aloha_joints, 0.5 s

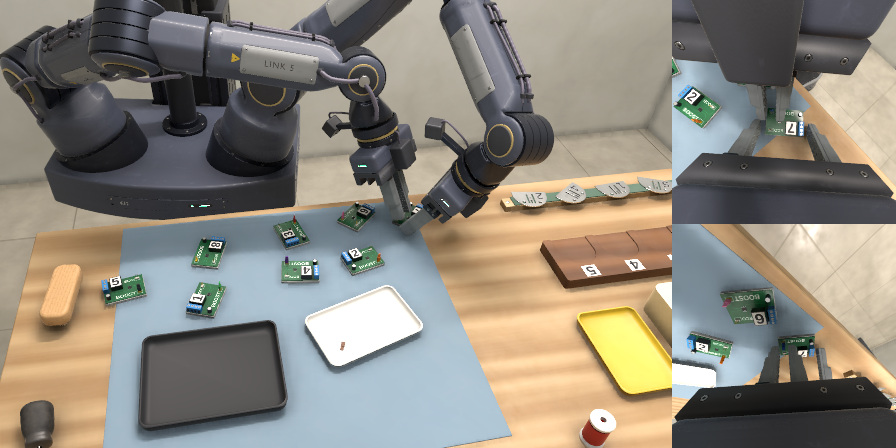R joints -53 78 42 57 -64 61 -138, 297 407 30, 23 34 -91, -83 55 0, 12. L joints 71 27 38 91 -20 87 -150, 296 439 17, -29 -44 -85, -83 55 0, 66. Torso joints 383. Camera 1014 278 636, -75 3 -67, 1 100 4
[1.245, 0.466, 0.664, 1.590, -0.342, 1.512, -2.616, 0.60, -0.921, 1.361, 0.734, 0.997, -1.117, 1.069, -2.415, 0.11, 0.383]

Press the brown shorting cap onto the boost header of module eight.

[1.242, 0.445, 0.668, 1.573, -0.328, 1.544, -2.614, 0.60, -0.918, 1.343, 0.742, 0.998, -1.107, 1.081, -2.422, 0.12, 0.383]
